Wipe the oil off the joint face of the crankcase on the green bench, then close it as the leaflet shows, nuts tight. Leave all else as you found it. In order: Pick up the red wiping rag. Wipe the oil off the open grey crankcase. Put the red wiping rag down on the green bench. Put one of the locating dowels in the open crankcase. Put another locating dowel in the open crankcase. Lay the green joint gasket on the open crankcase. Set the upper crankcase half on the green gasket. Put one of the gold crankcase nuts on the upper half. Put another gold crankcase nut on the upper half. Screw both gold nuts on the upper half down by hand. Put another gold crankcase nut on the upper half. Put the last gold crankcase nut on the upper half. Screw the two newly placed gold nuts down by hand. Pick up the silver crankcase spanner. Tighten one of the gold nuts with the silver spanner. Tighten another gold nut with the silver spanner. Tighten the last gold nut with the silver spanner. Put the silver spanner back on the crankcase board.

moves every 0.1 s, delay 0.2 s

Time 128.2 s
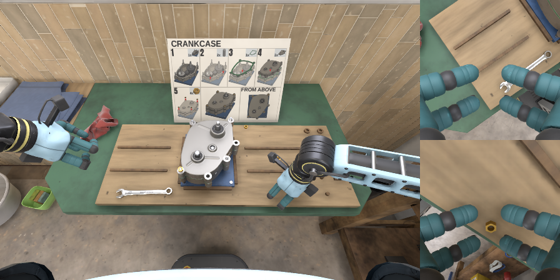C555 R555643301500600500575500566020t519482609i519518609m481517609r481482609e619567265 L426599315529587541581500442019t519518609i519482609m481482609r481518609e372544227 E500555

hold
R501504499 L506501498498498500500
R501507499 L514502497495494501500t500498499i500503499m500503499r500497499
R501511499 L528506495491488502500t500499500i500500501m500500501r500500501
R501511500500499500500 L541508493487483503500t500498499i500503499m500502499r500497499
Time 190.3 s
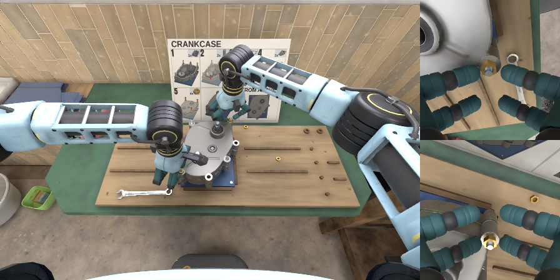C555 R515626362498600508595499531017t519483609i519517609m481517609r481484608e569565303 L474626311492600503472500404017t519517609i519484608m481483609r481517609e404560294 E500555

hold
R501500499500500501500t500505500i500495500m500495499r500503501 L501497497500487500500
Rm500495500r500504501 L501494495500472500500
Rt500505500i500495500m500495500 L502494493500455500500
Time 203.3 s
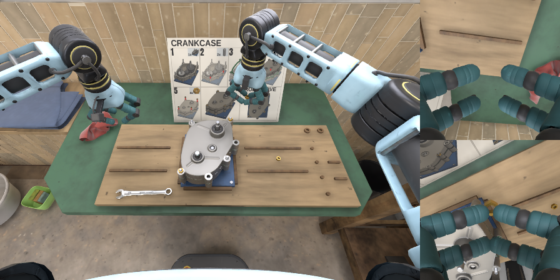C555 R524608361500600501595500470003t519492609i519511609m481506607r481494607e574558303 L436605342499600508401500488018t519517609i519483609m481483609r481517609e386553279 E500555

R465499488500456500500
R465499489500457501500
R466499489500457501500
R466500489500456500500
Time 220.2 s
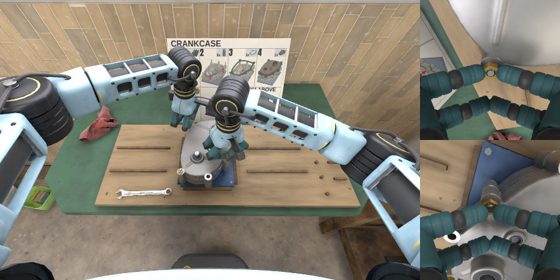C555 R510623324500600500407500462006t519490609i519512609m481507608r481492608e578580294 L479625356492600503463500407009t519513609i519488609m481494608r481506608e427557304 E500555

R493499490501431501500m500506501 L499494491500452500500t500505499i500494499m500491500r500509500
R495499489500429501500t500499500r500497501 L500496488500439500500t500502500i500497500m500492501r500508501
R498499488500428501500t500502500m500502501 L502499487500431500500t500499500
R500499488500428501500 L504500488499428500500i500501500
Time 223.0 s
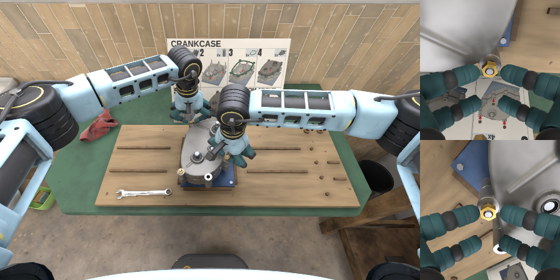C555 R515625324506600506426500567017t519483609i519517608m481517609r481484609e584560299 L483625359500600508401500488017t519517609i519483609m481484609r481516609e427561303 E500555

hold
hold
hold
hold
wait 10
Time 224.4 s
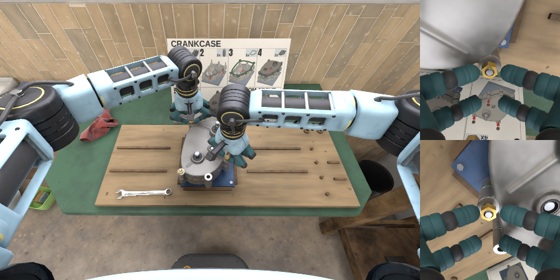C555 R515625324506600506426500568017t519483609i519517608m481517609r481484609e584560299 L483625359499600508401500488017t519517609i519483609m481484609r481516609e427561303 E500555

hold
hold
hold
hold
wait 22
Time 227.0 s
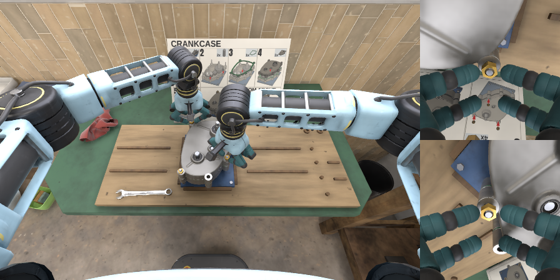C555 R515625324506600506426500568017t519483609i519517608m481517609r481484609e584560299 L483625359499600508401500488017t519517609i519483609m481484609r481516609e427561303 E500555

hold
hold
hold
hold
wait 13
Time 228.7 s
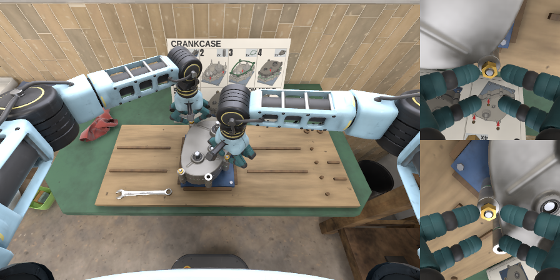C555 R515625324506600506426500568017t519483609i519517608m481517609r481484609e584560299 L483625359499600508401500488017t519517609i519483609m481484609r481516609e427561303 E500555

hold
hold
hold
hold
hold
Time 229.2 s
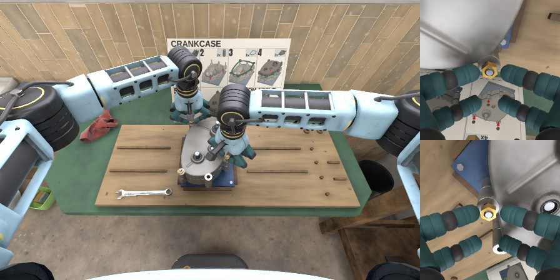C555 R515625324506600506426500568017t519483609i519517608m481517609r481484609e584560299 L483625359499600508401500488017t519517609i519483609m481484609r481516609e427561303 E500555

R501500499t500502500i500498501m500498500r500502500 L500500499501500501500t500497500i500502500m500502500r500498500
Rt500505500i500496501m500495500r500505500 Lt500495500i500505500m500505500r500495500
Ri500496501 L501500499t500495500i500505500
R501500499t500505500i500496500m500495500r500505500 Lt500495500i500505500m500505500r500495500
Rt500499500i500495500m500495500r500505500 Lt500495500i500505500m500505501r500495501
R501501499500503500500i500495500m500495500r500505500 L501501499500503500500t500495500i500505500
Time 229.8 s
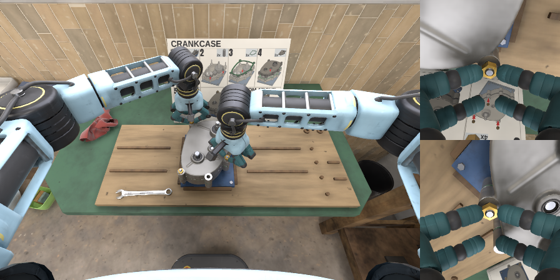C555 R515625324506600506426500567010t519488609i519513609m481512609r481488609e584560299 L483625359499600509401500488009t519512610i519487609m481488609r481512609e427561304 E500555

R502501498500515500500t500497500i500501500m500495500r500505500 L502501500500515500500t500500499i500500499m500505500r500495500
R503500495500530500500i500502500m500495500r500505500 L505501499500530500500i500499500m500505500r500495500
R505500492501548500500t500502499i500498499m500499499r500500499 L508503498500548500500t500497498i500503498m500502498r500498498
R505500490501561500500t500504498i500494498m500497497r500502497 L510502496500561500500t500495498i500507497m500504496r500496496
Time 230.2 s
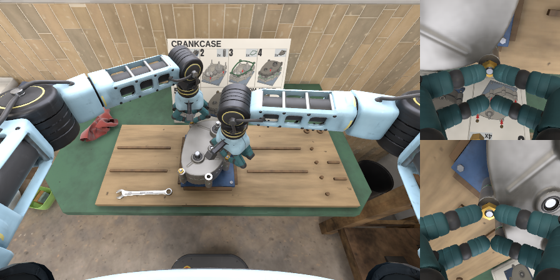C555 R516625323506600505437500578011t519485609i519513609m481507610r481493609e585561299 L484624359500600508400500502007t519511609i519488609m481493610r481507610e428561304 E500555

R503500488501569499500t500505497i500491496m500495495r500504495 L510502494501569500500t500496500i500504500m500503499r500497499
R500500487500571500500t500504498r500505496 L510500492501571500500t500501501i500501500m500502500r500498500
R498499487500572500500t500504498m500496497 L508500490501572500500t500499499i500502498m500504498r500496498
R496500487500572500500 L506500488500572500500t500497497i500506495m500507495r500493495
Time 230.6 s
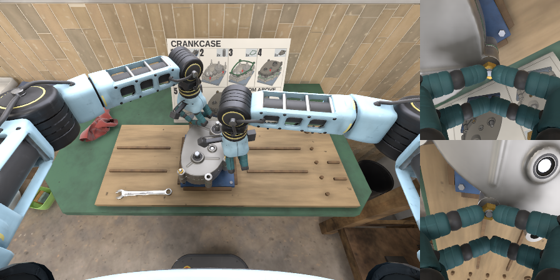C555 R516625320509600500508500600006t519488608i519510608m481506608r481494607e585564298 L487625358506600506429500570004t519509609i519489609m481494609r481506609e427561303 E500555

R493499489500572500500i500494497m500496498 L503499487500572500500
R491500490500572500500r500504498 L500499487500572500500t500496498i500507496
R490500493500573500500 L497499487500572500500
R489500495500573499500t500504498 L495500488500573500500
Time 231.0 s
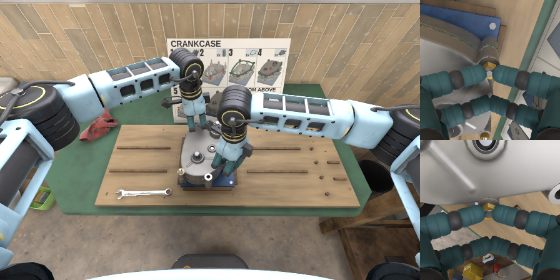C555 R514625316505600493580500560005t519488608i519509608m481505608r481495607e585567297 L489625354508600500506500600004t519509608i519489608m481495609r481505609e427561303 E500555

R488500498500572499500m500496497 L493500490500573500500t500499500i500503499m500504498r500496498
R487500500501572499500 L491500491500572500500t500499499m500504498r500496498
R488500503501572500500i500494496 L489500493500572500500t500499499
R489500505501572500500r500504498 L488500496500572501500
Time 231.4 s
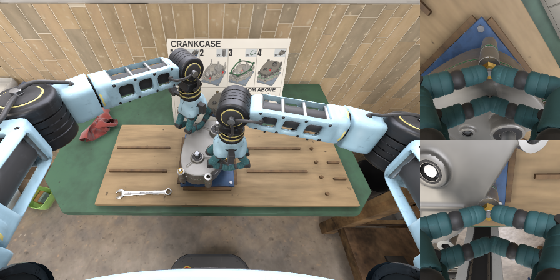C555 R511625315499600492598499478002t519490608i519508608m481505608r481496607e584571297 L487625350505600494580500560002t519509608i519490608m481495609r481504609e427560304 E500555

R491499507501572500500 L488500498500572501500
R492500509500572500500t500503499 L488500500500572501500
R495500510500573500500m500495497 L488500503499572500500
R497500511500572500500 L489500505499573500500
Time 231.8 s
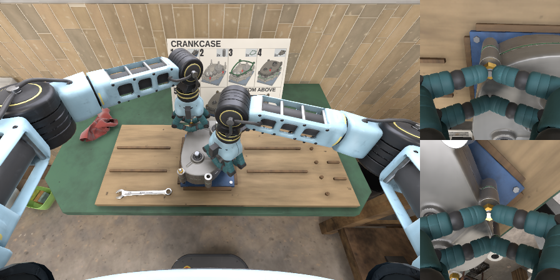C555 R507625318493600496547500412003t519489608i519509609m481505608r481495607e583574296 L483625349498600493598501480003t519509608i519490608m481495609r481505609e426559304 E500555

R500500511501572500500r500504497 L491500508499573501500
R502500511501572500500 L493500509500572501500
R505500510501572500500 L495500510500572501500
R507501509500571500500 L497500511500570500500
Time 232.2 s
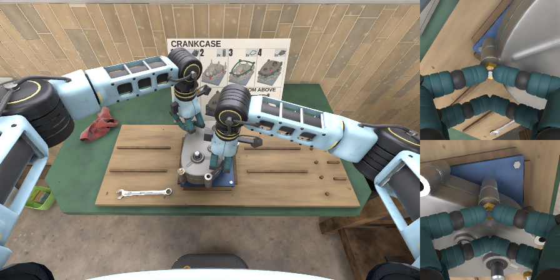C555 R507625322493600503464500407003t519490608i519509609m481505609r481495608e582578294 L480625352493600497548501412003t519510608i519490608m481495610r481505609e427558304 E500555

R508501507500563500500 L499500510500563500500
R507501504500551500500i500494496m500496496r500504497 L500501508500551500500i500503498m500504497r500496497
R505502502501532500500t500501500i500497499m500498499r500501499 L501501505500533501500t500499500i500501500m500501499r500499499
R503502501500516500500t500499500i500501500m500501500r500499500 Lt500501500i500499500m500499500r500501500
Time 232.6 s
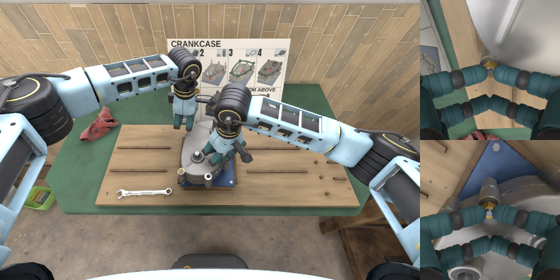C555 R509624325497600507410500457005t519489608i519510610m481506609r481494608e581581293 L479624356492600503475501403004t519510608i519490608m481494610r481506610e427557304 E500555

Rt500497500i500502499m500503500r500497500 Lt500504500i500497500m500497500r500503500
Rt500495500i500503499m500505500r500495500 Lt500505500i500495500m500495499r500505499
Rt500493500i500505498m500510499r500491500 Lt500508501i500492501m500490499r500510499
Rt500496501i500504499m500508500 Lt500504501i500495501
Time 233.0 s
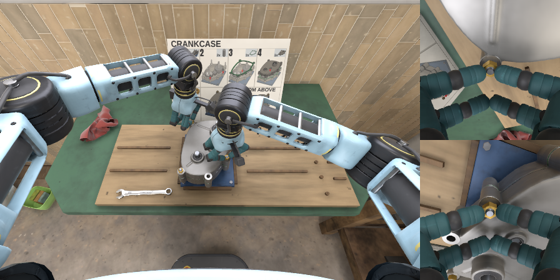C555 R510625325498600508404500471011t519486608i519513610m481508609r481492608e581582293 L479624356492600504461500408010t519513608i519487608m481491610r481508610e427557304 E500555

Rt500499501m500506500 Li500498501
R499499498501497500500 L500498498500497500500
R498496497501485500500 L499496496500486500500t500499500m500499500
R495494496500470500500 L499494493500470500500
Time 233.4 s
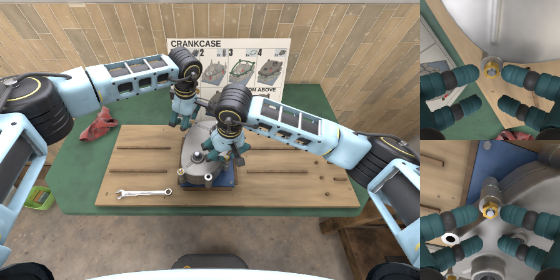C555 R510625325498600508405500469018t519483609i519517609m481516609r481484608e581582292 L479625356492600503463500407018t519517609i519483609m481483609r481517609e427557304 E500555

R494494494500452500500 L499495490500452500500
R492497493500439500500 L500497489500439500500
R493499490500432500500 L502499488500431500500
R495499489499429500500 L504499488501429500500
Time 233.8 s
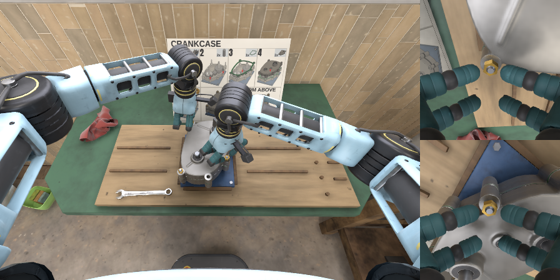C555 R508623323495600506429501429018t519483609i519517609m481516609r481484609e582579294 L479623354491600500508500400017t519517609i519483609m481483609r481517609e427557304 E500555

R498499488499428500500 L506499489501428500500
R499499487499428500500 L508499491501428500500
R502500487500428500500 L510500493500428499500
R504499488500428500500 L511500494500428499500e501501500
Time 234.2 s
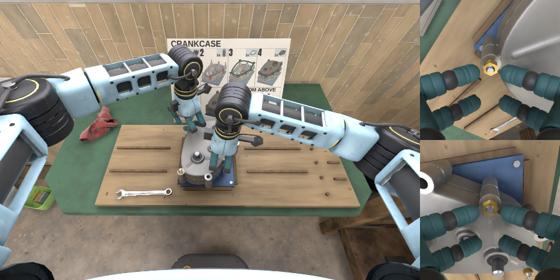C555 R507623319492600499517500401018t519483609i519517609m481516609r481484609e583575295 L481623350495600494586501449017t519517609i519483609m481483609r481517609e427558304 E500555

R507499490500428500500 L511499497500428499500
R508499491499428500500 L511499500500427500500
R510500493499428500500 L511499502500427500500
R511500494499428500500 L510500504500428500500
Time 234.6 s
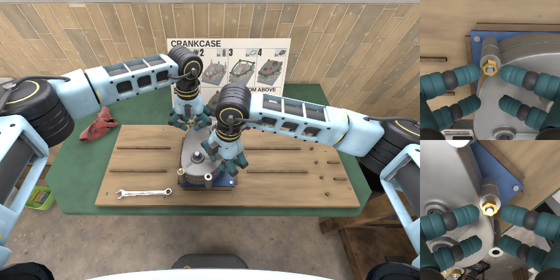C555 R509623316496600494579500439018t519483609i519517609m481516609r481484609e584572296 L485623349502600492598500521017t519517609i519483609m481483609r481517609e427558304 E500555

R512499498499428500500 L508499507500428500500
R512499499499428500500 L507499508501428499500
R511499503500428500500 L505499510501428499500
R510500504500427500500 L502499510501428500500
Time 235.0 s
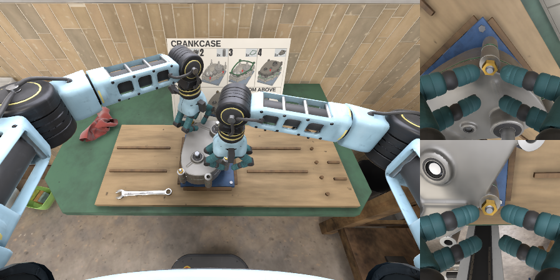C555 R513623315502600492598499520018t519483609i519517609m481516609r481484609e584568297 L488623352507600496547500588017t519517609i519483609m481483609r481517609e427559303 E500555

R508499507500427500500 L499499511500428500500
R507499508499428500500 L497499510500428500500
R505499510499428500500 L495500509500428499500
R503500511500428500500 L493500507501427499500
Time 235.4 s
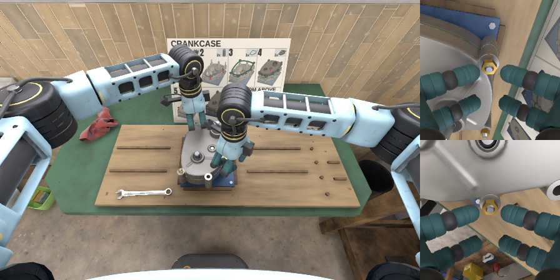C555 R516623317508600496549500587018t519483609i519517609m481516609r481484609e585565298 L488623356507600503465500594017t519517609i519483609m481483609r481517609e427559304 E500555

R500499511500428500500 L491499506501427500500
R497500510500429500500 L490500504500429500500
R496502508500437500500 L490502502500438500500
R496506506500449500500 L491506500500449500500
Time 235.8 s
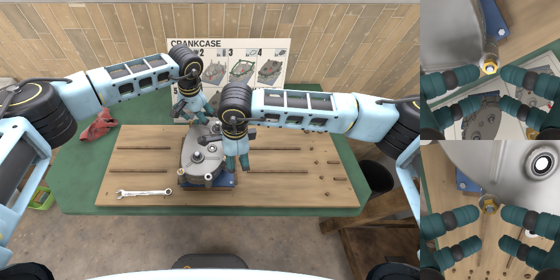C555 R516623322508600503466500594018t519483609i519517609m481516609r481484609e585561298 L486623359503600508406500534017t519517609i519483609m481483609r481517609e427560303 E500555

R497505504500468500500 L494505499500468500500
L497503499500484500500
R499500500500495500500
hold
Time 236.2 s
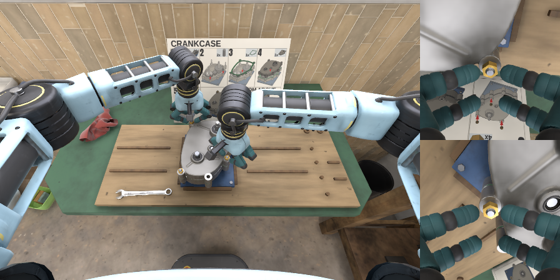C555 R515625324506600506427500569018t519483609i519517608m481516609r481484609e585561299 L483625359499600508401500489017t519517609i519483609m481483609r481517609e427561303 E500555

hold
hold
hold
hold
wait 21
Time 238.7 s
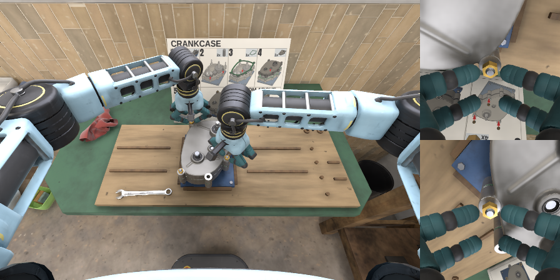C555 R515625324506600506427500568017t519484609i519517608m481516609r481484608e584561299 L483625359499600508401500488016t519516609i519484609m481483609r481517609e428561303 E500555

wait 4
Rt500503500i500497500m500497500r500503500 Lt500497500i500504500m500504500r500496500
R499500499t500505500i500496500m500495500r500504500 L500500499501500499500t500495500i500505500m500505500r500495500
Li500505500m500505500r500495500
Rt500505500i500496501m500495500r500504501 Lt500495500i500505500m500505500r500495500
Rt500499500i500496501m500495500r500504501 Lt500495500i500505500m500505500r500495500
R500501499500503500500i500495500m500495500r500505500 L500501499500503500500t500495500i500505500m500505500r500495500
R502501497500515500500t500498500i500495500m500495500r500505500 L502502499500515500500t500501500i500501500m500505500r500495500
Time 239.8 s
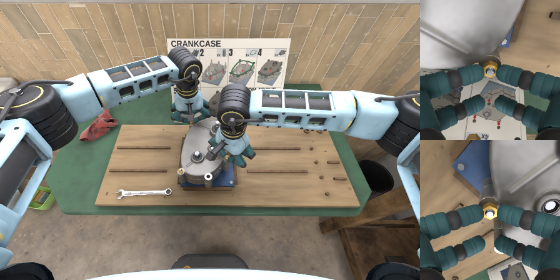C555 R515625324506600506427500568009t519488609i519513609m481510609r481489609e584561299 L483624359500600509401501488006t519511609i519489609m481489609r481511609e427561304 E500555

R503501495500530500500i500499500m500495500r500505500 L505502499500530501500m500505500r500495500
R505501492500548500500i500499499m500499499r500501499 L508503498500548501500t500498499i500503498m500502498r500498498
R505501490500561500500t500504498i500496497m500497497r500503497 L510502496501561501500t500495498i500506497m500503496r500497496
R503500488500569500500t500505497i500493496m500495495r500505495 L510501494501568500500
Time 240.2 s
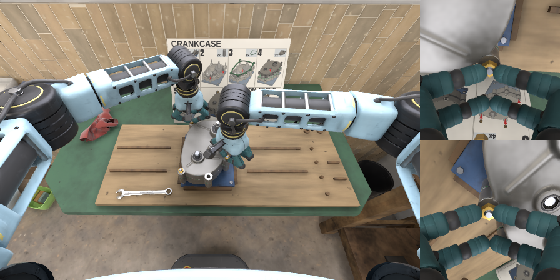C555 R515625323507600505443500582009t519486609i519511609m481506610r481493610e585562299 L485624359501600509400500509006t519512609i519489609m481493610r481507610e428561304 E500555

R501500487500571499500t500505497i500492496m500494495r500506495 L509502492501571500500
R498500487500572499500 L507502490500572500500i500506498m500503498r500497498
R496500488500572499500m500495497r500505497 L505502489500573500500i500506497
R493500489501572500500 L502502488500573500500i500505498r500498499
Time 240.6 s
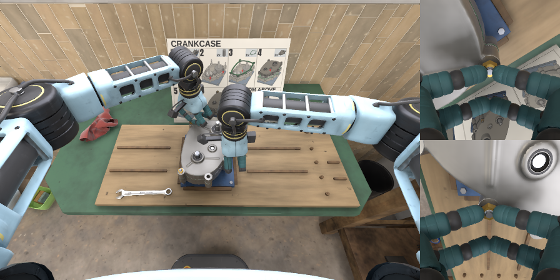C555 R516625319508600498519500598007t519487608i519510608m481505608r481494608e585565298 L488624357507600506437500577003t519509608i519490608m481494608r481506607e427560304 E500555

R491500490501572500500 L500503487500572500500t500497499m500502499
R489500492500572500500 L497503488500572500500
R488501494500572500500 L495502488500572500500
R487501497500572500500 L493502490500573499500
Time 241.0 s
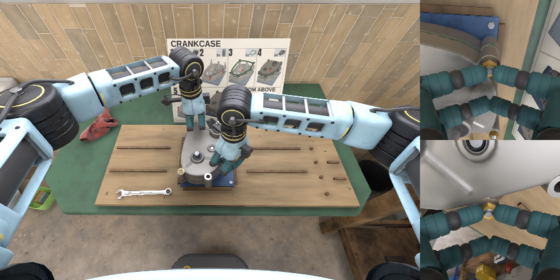C555 R514625316504600493587500550008t519487608i519511609m481505608r481494608e584569297 L489624353508600499517500599003t519509608i519490608m481494608r481506607e427560304 E500555

R487501500500572500500 L491502491500573499500
R487500503500572500500 L489502493500573500500
R488500505500572500500 L488502495500572500500
R490500507500572500500 L487502498499572501500
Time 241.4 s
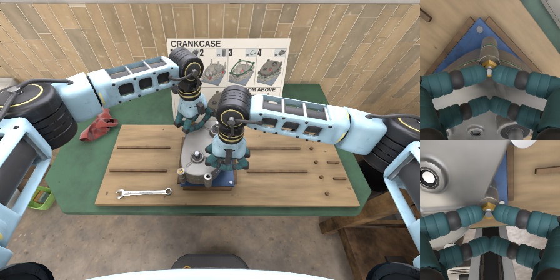C555 R510625316497600493594500467008t519487608i519511609m481505608r481494608e584572296 L487624350504600494586499551003t519509608i519490608m481494608r481506608e426560304 E500555

R491500509500572500500 L487502501499572501500
R494500510500572500500 L488502504499572501500
R496500511501572500500 L489502506500572500500
R499501512501572500500 L490502508500572500500
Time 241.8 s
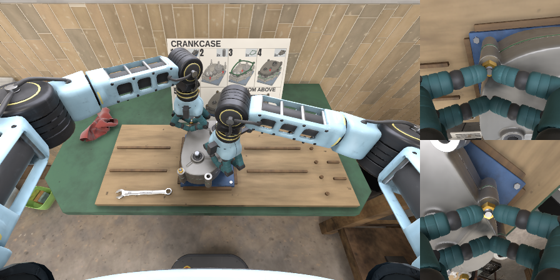C555 R507625318493600497537500407008t519487608i519511609m481505608r481494608e583576295 L483624350498600493595500469003t519509608i519490608m481494608r481506608e426559304 E500555

R502501512501572500500 L492502510500573501500
R505501511501572500500 L495502511500573501500
R506500510501571500500 L497502511500571501500
R507501507500563500500i500492495 L499502510500562501500
